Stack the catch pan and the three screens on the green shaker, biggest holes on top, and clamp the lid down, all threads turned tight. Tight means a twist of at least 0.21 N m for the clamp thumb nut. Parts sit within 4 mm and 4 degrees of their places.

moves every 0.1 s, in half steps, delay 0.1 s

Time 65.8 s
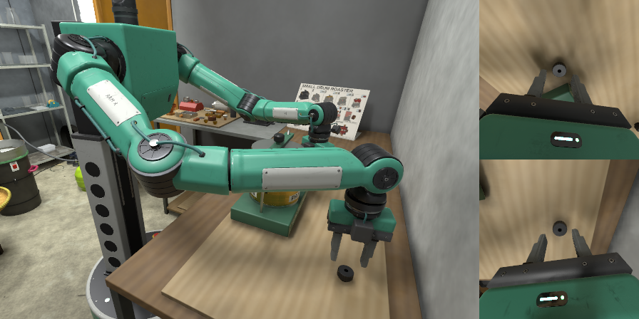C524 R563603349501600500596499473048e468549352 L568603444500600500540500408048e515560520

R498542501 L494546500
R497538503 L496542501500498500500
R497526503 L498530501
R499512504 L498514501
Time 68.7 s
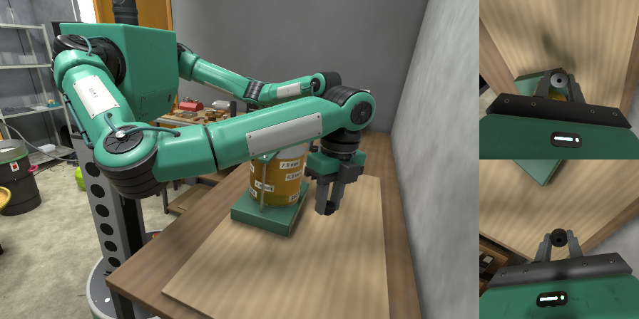C524 R549577363501600500587499550029e461543342 L566577442500600500569499427031e521547522

R440424564499412502500e486430469 L462406489499458502500e519418506
R439430566499418502500e488432476 L450414485498460501500e517420505
R438432569501424502500e491432481 L438422484500462500500e513418506
R438436569502432501500e492436485 L428440483500466500500e509424505
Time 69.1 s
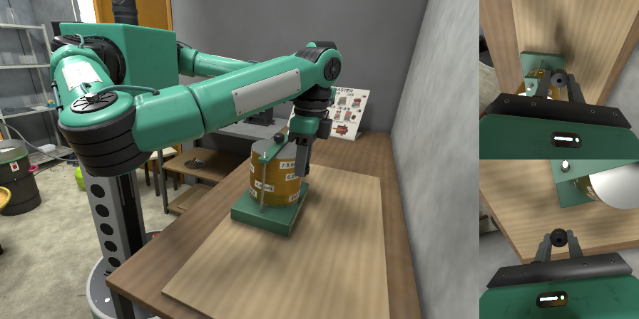C524 R535560379501600499534500594029e455526334 L555556439501600500589499454031e527524525

R439444568502444501500e495446490 L422462481499472502500e503440503
R445458559501460502500e501468498 L432486484499480502500e502462501
R460478545499476502500e504488501 L451504488499488502500e498486499
R477494529500488500500 L474510495499494502500
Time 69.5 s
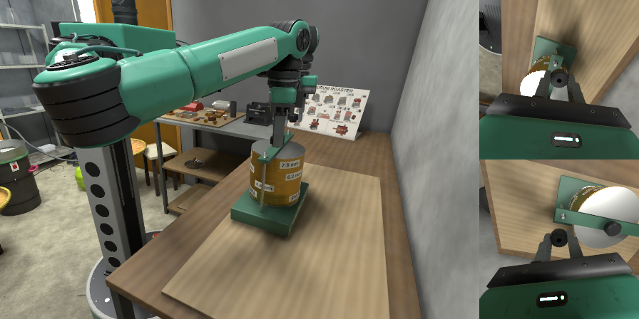C524 R524552389501600499505501600029e454518332 L542551435501600500595500469031e527515526

L488508497
L496502501
hold
R497498503
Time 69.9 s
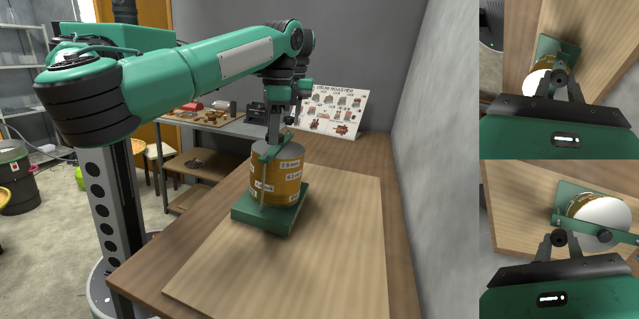C524 R523552391501600500501500600029e454518332 L540553434500600500595500470031e527515525

hold
hold
R499500504
hold
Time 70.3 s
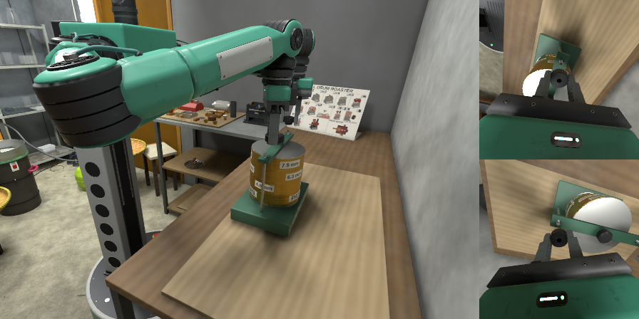C524 R523552392501600500501500600029e454518332 L540553435500600500595500470031e527515525

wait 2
R497498503 L499498504
R493500504 L500500508498500499500
R491504504 L501504511
R491504504 L503504511
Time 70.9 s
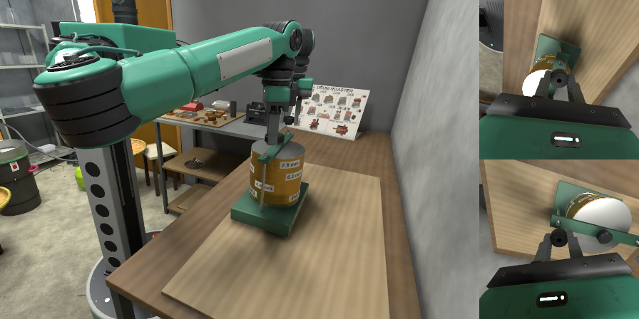C524 R522552392501600500501500600029e454518332 L540553435500600500595500470031e527516526

R491504502 L503504511
R491504502499500502500 L501504511
R493504502 L501506511
R493504504 L502506509
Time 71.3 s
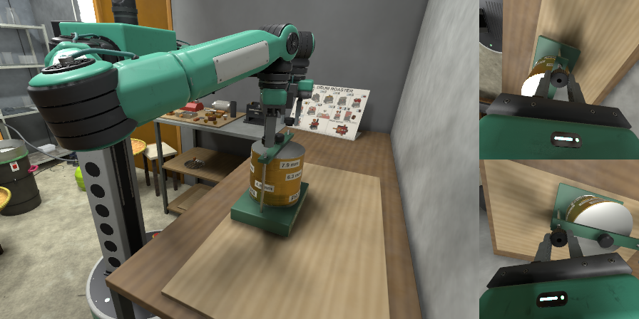C524 R520554392500600500501500600029e453519332 L541555437500600499595500470031e528517529

R495506503 L500506508
R495506503 L498504506499500502500
R495504503 L499504504
R498506501 L499506504
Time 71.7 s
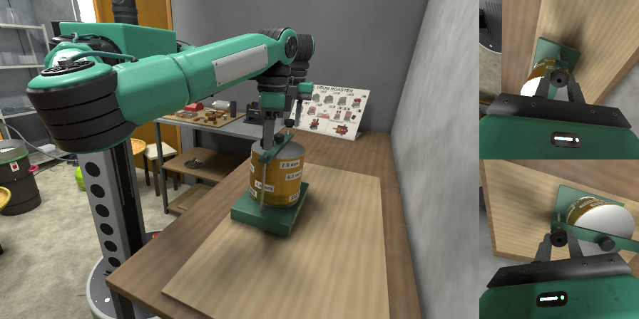C524 R520555392500600500501500600029e452520331 L541556438499600499595500470031e528517529

R498508501 L499508504
R497508503 L497508503
R497506503 L498508501
R499506502 L498508501
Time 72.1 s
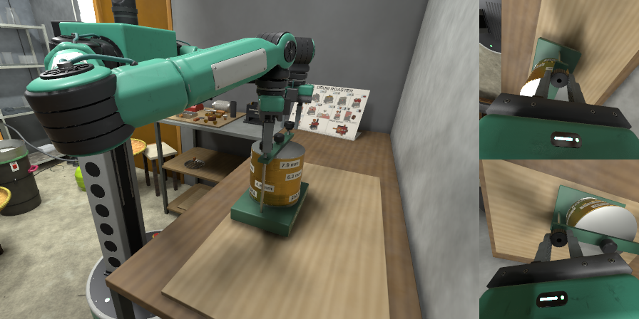C524 R519557392500600500501500600029e452521331 L541558438499600499595501470031e528519530

R499506502 L499508502
R497508503 L499508504
R497508503 L499506504
R499504502 L499504504
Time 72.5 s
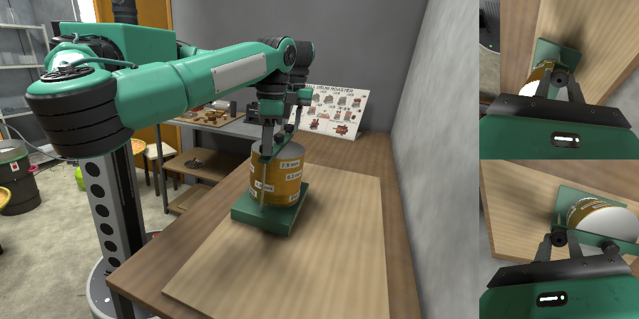C524 R519559392500600500501500600029e452522331 L541560438499600499595501470031e527520530

R499502502
hold
hold
R499502502500534500500 L499502504500532500500
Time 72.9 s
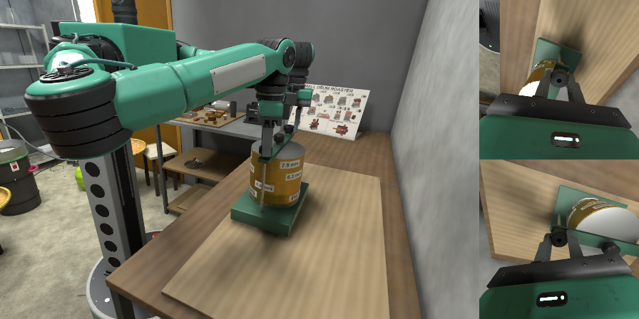C524 R519560392500600500501500600029e451522331 L541561438499600499595501470031e527520530

R499502502500568500500 L499502504498568499500
R499502502498590499500 L499502504499592498500
R499502502498606499500 L499502504499606498500
R499502502498612499500e502498501 L499502504499612498500
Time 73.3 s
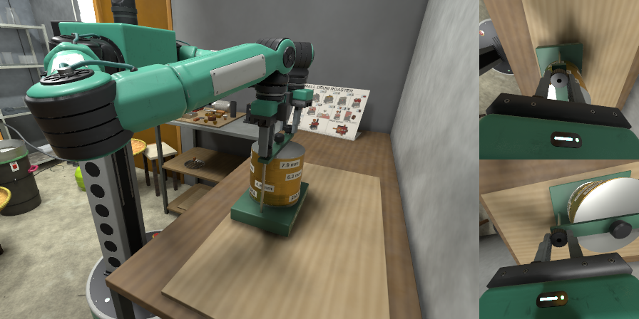C524 R519560392500600500551500586029e452522331 L541561438499600499567500426031e528519530

R499502502498612499500 L499502504499612498500
R499502502498614501500 L499502502499612498500
R499502502498614501500 L499502502499612498500
R499502502498614501500 L499502502496614499500
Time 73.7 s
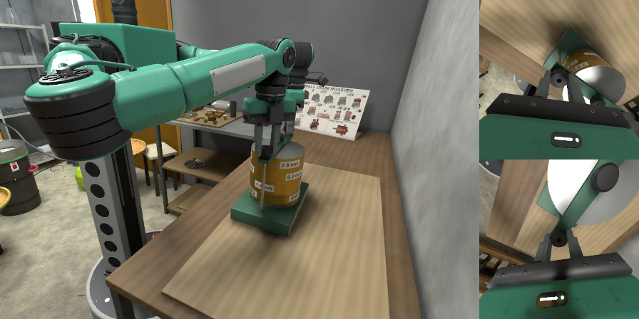C524 R519560392500600500600500509029e451523331 L541561438499600500481500402031e528518530

R499502502498612501500 L499502502496614499500
R499502502498612501500 L499502502496614499500
R499502502498612501500 L499502502498612499500
R499502502498612501500 L499502502498612499500
